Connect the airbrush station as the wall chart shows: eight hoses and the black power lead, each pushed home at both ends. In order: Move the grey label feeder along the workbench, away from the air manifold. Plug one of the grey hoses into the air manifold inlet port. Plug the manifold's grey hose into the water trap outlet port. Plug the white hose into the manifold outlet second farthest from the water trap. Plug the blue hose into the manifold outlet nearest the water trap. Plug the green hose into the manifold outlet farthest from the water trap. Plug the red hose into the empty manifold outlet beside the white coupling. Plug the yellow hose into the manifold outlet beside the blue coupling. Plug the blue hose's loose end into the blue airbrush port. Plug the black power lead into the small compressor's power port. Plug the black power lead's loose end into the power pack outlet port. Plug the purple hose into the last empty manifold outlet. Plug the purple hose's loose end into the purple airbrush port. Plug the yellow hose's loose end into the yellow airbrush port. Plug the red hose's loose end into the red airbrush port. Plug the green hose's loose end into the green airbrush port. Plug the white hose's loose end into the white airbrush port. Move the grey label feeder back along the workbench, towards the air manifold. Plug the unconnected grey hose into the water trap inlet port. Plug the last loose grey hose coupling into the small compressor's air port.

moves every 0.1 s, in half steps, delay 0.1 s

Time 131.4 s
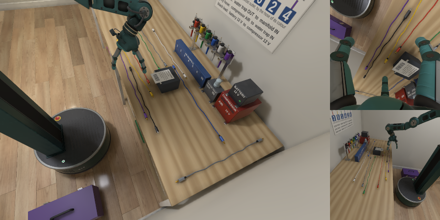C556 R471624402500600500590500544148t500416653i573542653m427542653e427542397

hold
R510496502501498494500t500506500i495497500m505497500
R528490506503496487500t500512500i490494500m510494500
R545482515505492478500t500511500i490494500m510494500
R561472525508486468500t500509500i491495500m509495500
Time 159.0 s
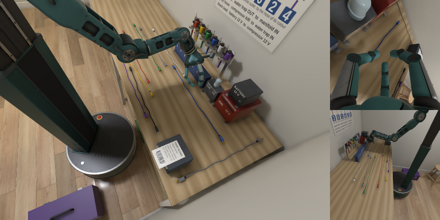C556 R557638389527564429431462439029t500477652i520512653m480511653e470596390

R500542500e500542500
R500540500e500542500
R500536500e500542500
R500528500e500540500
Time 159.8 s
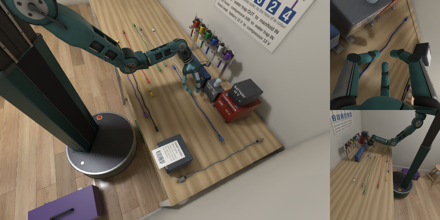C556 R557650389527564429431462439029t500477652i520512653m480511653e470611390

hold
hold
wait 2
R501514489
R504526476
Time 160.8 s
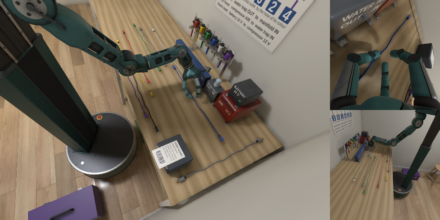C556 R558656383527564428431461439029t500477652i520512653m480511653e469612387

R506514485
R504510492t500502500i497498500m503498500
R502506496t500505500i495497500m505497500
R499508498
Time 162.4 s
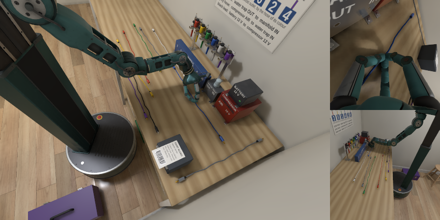C556 R559660380527564429431462439000t500493650i506504651m494503651e470612385

R500502500t500504498
R497502500
R486500496
R473498489t500506497i490494494m510494494
R455496480t500508496i488493493m512493493
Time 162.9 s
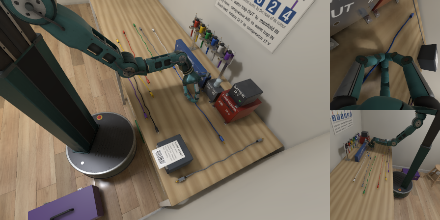C556 R558660380528564429431462439000t500492651i506504651m494504651e469613385

R442496473t500506497i490494494m509495494
R432498470t500505497i491495494m508495495
R429498470t500507496i489493493m511494493
R441500476t500502501i498499501m502499501
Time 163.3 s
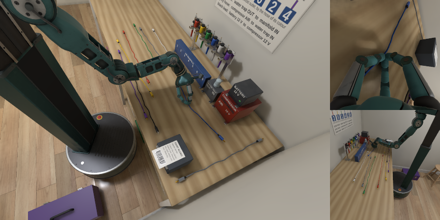C556 R546660375528565429431462438000t500492651i506504651m494503651e457621380

R470500488t500501502
Rt500503501i497498501
Rt500505500i494497500m505497500
R500500500500500500500t500507499i493496499m506497499
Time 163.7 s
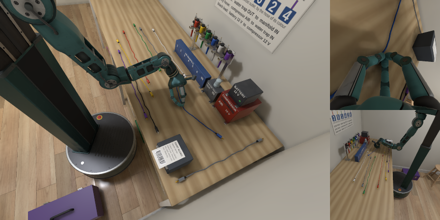C556 R539659372528564429431462438000t500492653i507504654m493504653e450624377

Rt500507499m507496499
Rt500508496i489494494m509495495
R502502499t500513493i483490489m516491490
Rt500517490i478487485m521488486
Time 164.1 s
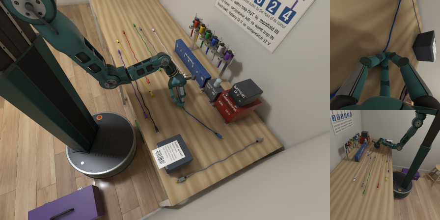C556 R539659372528564429431462438000t500493655i507504656m493504655e450624377

Rt500518490i477487484m522488485
Rt500520488i475485481m525486482
R500498500t500512492i483490487m516491488
R502494499t500496497i501500495m499501495
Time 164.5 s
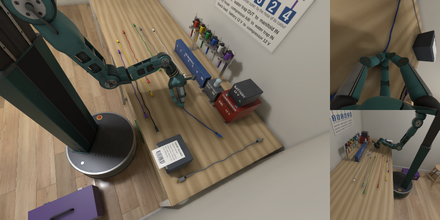C556 R539659372528564429431462438000t500494654i506503655m494503655e450624377

R502488499t500485499i513507498m487507498
R500484500t500484500i514508499m486508499
R500480500
R501478502
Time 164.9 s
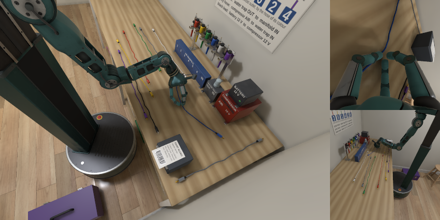C556 R539657371528564429431462438018t500481653i514508652m486508652e450624377

R500476500
R500478500
R500486500
hold
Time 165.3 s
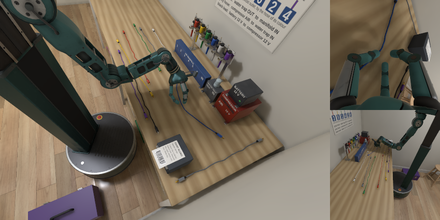C556 R539652372528564429431462438030t500477653i520512653m480512652e451624377

hold
R502514496
R504526489498502501500
R503532487
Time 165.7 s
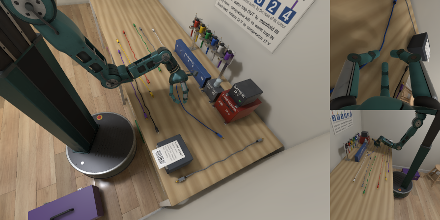C556 R539653371528564429431462438030t500477653i520512653m480512652e451624377

R504526489
R504520492
R502514493
R500508497
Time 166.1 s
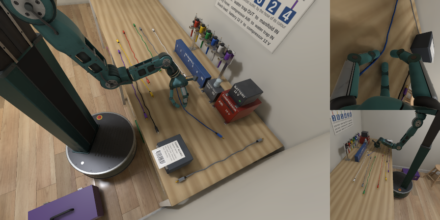C556 R540658369527564428431461439030t500477653i520512653m480512652e451624376

R497508497t500499500
R484506493
R467506485
R454506481t500498501
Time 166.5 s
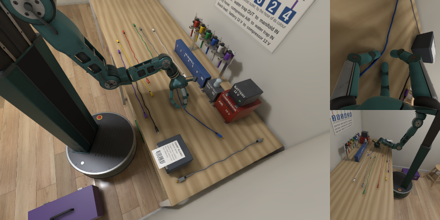C556 R539659368528564428430462439029t500478652i520512653m480512652e450624376

R444506479
R438506478t500497501
R438506478
R440506477
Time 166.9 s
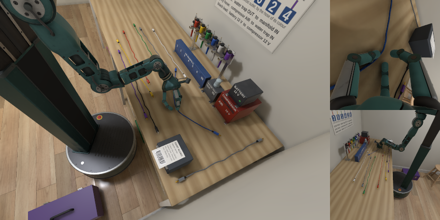C556 R529659364528564428430462439029t500478652i520512653m480511652e440628372

R443506477
R447506479
R458506483
R477502491
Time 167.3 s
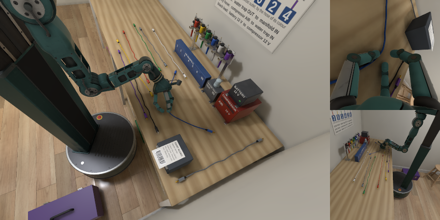C556 R518659360528564429430462439030t500477652i520512653m480512652e429630368

R493498498
R504488502t500498501
R505476503
R505464503t500501500
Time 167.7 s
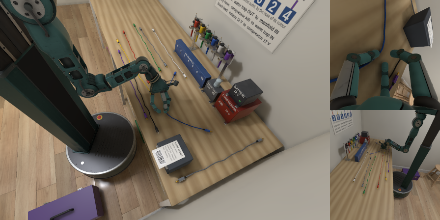C556 R515658359527564428431462439031t500475653i520512653m480512652e427630367

R504460502
R503472500
hold
hold
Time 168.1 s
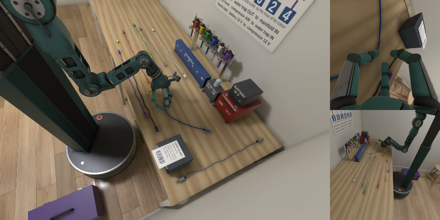C556 R516651360527564428431461439030t500476653i520512653m480512652e430630368

hold
R504484507
R504468517
R506464542501498502500
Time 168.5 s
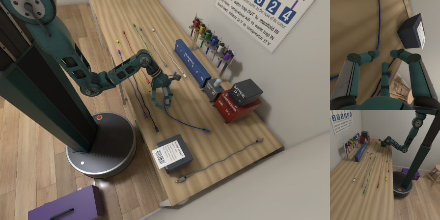C556 R516649361527564428431461439030t500476653i520512653m480512652e431629369

R505474566501494502500
R504484590501492502500
R499494604500492503500
R497498613500492503500
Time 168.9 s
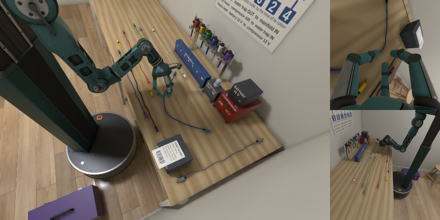C556 R517644376530565430434461436030t500476653i520512653m480512652e436628373

R495500617501492502500
R495500617501492502500
R495500617501490502500
R495500617503490500500
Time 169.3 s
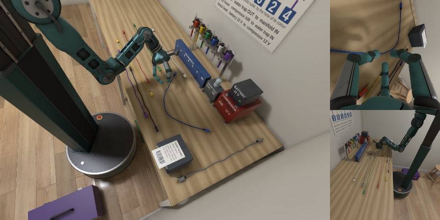C556 R516644400533565431438460432030t500476653i520512653m480512652e442625384

R497500616502490499500
R497500616500490500500
R497500616500490500500
R497500616502490499500
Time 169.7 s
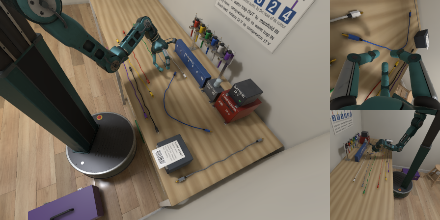C556 R515644425538565434443460428030t500476653i520512653m480512652e446620398

R495500615502488499500
R493502606502488499500
R493508593503490497500
R491520574503492497500
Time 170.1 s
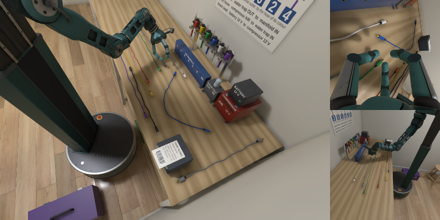C556 R514644448544564437448460424030t500476653i520512653m480512652e448610413

R490528554502492499500
R492534532
R497532515
R498522504
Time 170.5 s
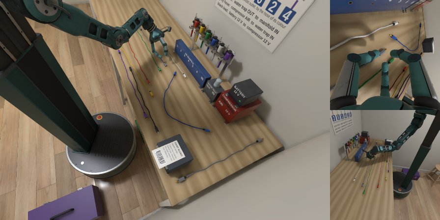C556 R513650458547564438451461422030t500476653i520512653m480512652e448604421

hold
hold
hold
R500500500
hold
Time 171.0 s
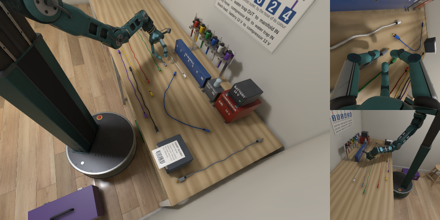C556 R513652459547564439451461422030t500476653i520512653m480512652e448603421

hold
R505514483501504502500t500503500i498499500m502499501
R511528466501508502500t500504499i495497498m504498499
R514532460500508500500t500511496i486492494m513493494
R515528467500506500500t500501500i499500500m501500500
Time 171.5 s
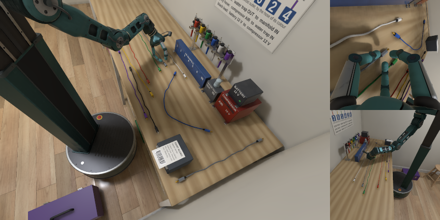C556 R514655454544565438448462423024t500480652i517510652m482510652e449605419

R509520480
R506514488t500496502i505503503m495503503
R503510495t500502499i497498499m503498499
R502510496t500507497i490494495m509495495
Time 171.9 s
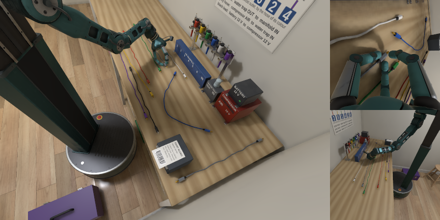C556 R516659451543565437447462424022t500481652i517510652m483510652e450607417

Rt500509497i487493494m512493494
Rt500504499i494497497m506496497
R499504498t500506497i494497497m509495495
Rt500517491i484491488m523487484
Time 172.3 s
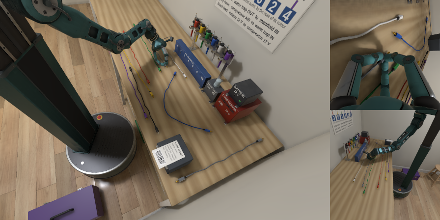C556 R516660451543565437447462424007t500486650i506503647m488507650e450607416

Rt500528480i472484472m536480467
Rt500531477i469482468m537478463
Rt500530478i473484472m537479463
hold
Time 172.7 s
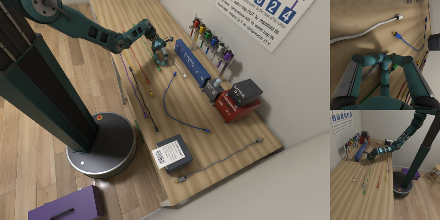C556 R516660450543565437447462424000t500490648i501501644m490506649e450607416

Rm537479462
hold
hold
R503488497
R506468495497498503500
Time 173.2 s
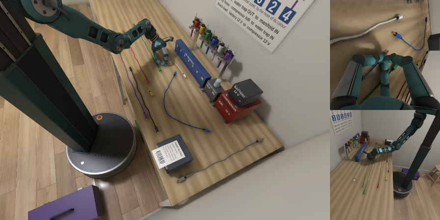C556 R516660450543565437447462424000t500490648i501500644m490506650e450607417

R512446483494494508500t500527481i475486475m535480465
R518438468490490516500t500523485i480489482m531482473
R526446456489484524500t500522486i481489483m529483474
R532460448487476529500t500525483i478487478m533481469
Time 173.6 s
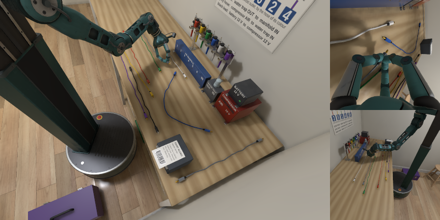C556 R519649446541565436455454424000t500490648i500500644m490506650e451608414

R535472448490472529500t500528480i475485474m536479464
R536482450493468526500t500529478i473485471m537479461
R536486450496466524500t500530478
R535492448499464521500
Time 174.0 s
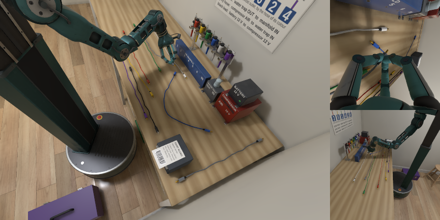C556 R526644435541569441482443420000t500490648i500500644m490506650e457610408

R536496450502462519500
R536498450507460515500
R534502449509460511500
R532504451511460507500t500528480i475485474m536479464
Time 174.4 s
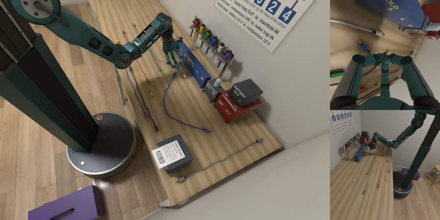C556 R534643425547576456512445417000t500490648i500500644m490506650e461613399

R532508453511460504500t500523485i480488481m531482472
R533512455512460498500t500520487i483490485m528484476
R531516456512460496500
R530518458515460493500t500521487
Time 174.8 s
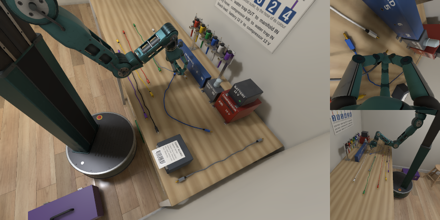C556 R541645416556580478537452421000t500490649i500500644m490506650e462616388

R528520459515462490500
R528520459517464486500
R529516463517466483500
R530512468517470483500
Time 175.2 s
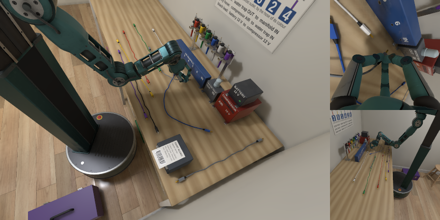C556 R547649408565576504554457428000t500490649i500500645m490506650e460620377

R536510478515476483500
R541508487513482484500
R541504500508490488500
R535502505503496495500
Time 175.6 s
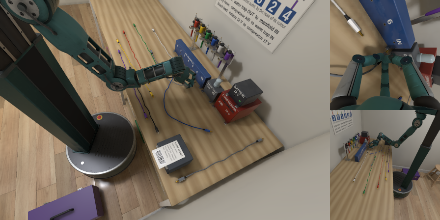C556 R555651405571567523561458433000t500490649i500500645m490506650e461620371

R521500506502498499500
hold
hold
hold
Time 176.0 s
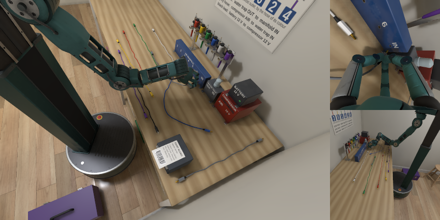C556 R559651406572565524561458433000t500490649i500500645m490506650e464618371

hold
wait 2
R505500506498504504500
R512500511496510508500
R514498511
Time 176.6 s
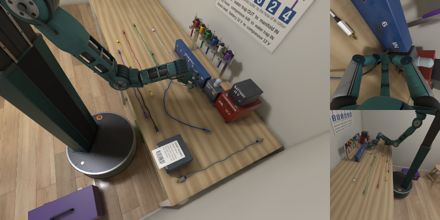C556 R559651406571566523561458433000t500490649i500500645m490506650e465618372

R513500507
R509500505498500501500
R509498505
R509498505500500500500
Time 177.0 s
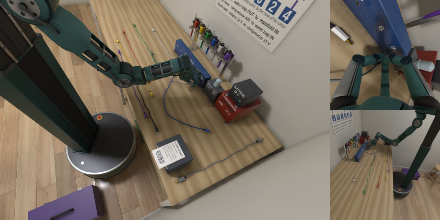C556 R562651408570569520560459431000t500490649i500500645m490506650e468616373

R508500504
R508500504
R508498504t500523485i480489482m530483474
Rt500526482i477487478m533481469
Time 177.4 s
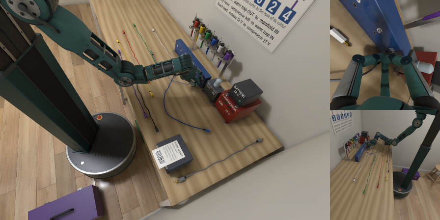C556 R563651409570569519560459431000t500490649i500500645m490506650e470615374

R507500502t500529479i474485473m536479464
Rt500530477i473484470m538478460
hold
hold
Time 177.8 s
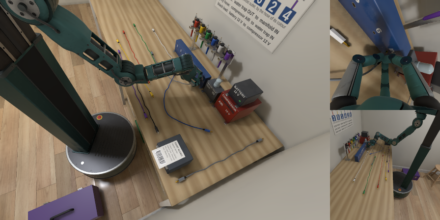C556 R563651409569569519560459431000t500490649i500500644m490506650e470614374

R509498505
R516496507
R520496509
R520496509i473485471
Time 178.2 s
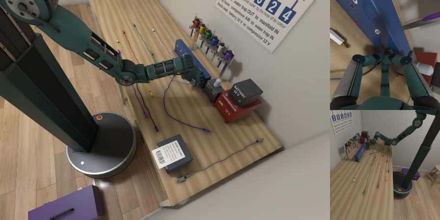C556 R565651409569570519560459431000t500490649i500500644m490506650e471614374

R522496511
R524496511
R524496511
R524496511
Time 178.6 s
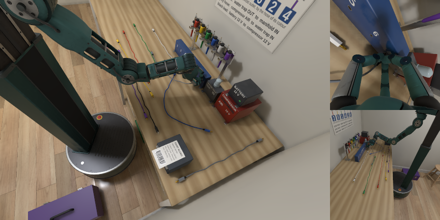C556 R566651410569570519560460431000t500490649i499500644m490506650e473612375

R523496509
R522496508
hold
hold
R512500506t500527480i478487476m535480465
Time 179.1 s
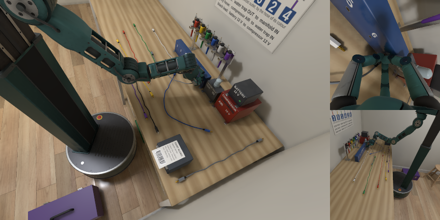C556 R566651410569570519560460431000t500489649i499499644m490506650e474611375

R504502502502500493500t500514492i492495493m521488484
R500504500507496487500t500497501i511506505m501500499
R497504500512494477500t500490503i518511508m492504502
R496506498516494472500i521512509
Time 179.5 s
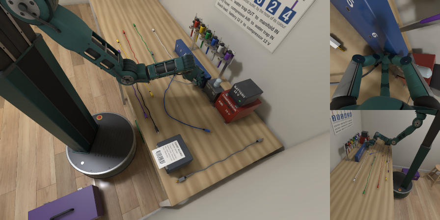C556 R566651410572567521559458431000t500489649i500500645m490506650e471613374

R495506497514494470500t500493503i521512509m493504503
R496506495514494470500t500498501i519511506m495503502
R497506497516494469500i516509505m498501501
R496508495516494469500i514508504m500500499
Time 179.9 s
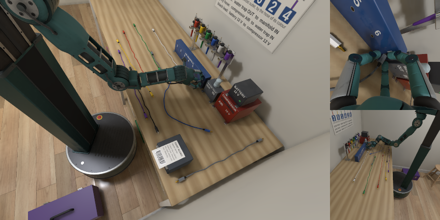C556 R565652410582549531554454429022t500479652i515509651m482510653e462620371

R495510494516494469500i512507504m501499500
R493512495514494470500
R492512494513494471500i505503502
R493510495509496482500i499500500
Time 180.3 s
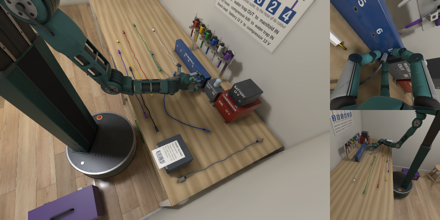C556 R564653409588526539547452426031t500479652i526515655m482510653e456623368

Ri492495498
Ri490494497
Rt500502500i493496498m503498500
Rt500505500i493496499m505497500
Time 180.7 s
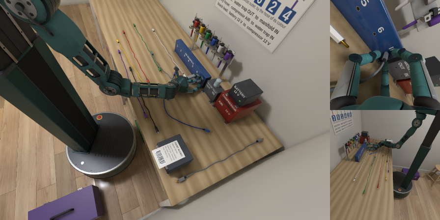C556 R563654409589517541544451425027t500479652i522513654m483510653e455623367

Ri495497499
Rt500505500i495497499m505497499
Rt500505500i495497499m505497499
Rt500505500i496498500m505497500
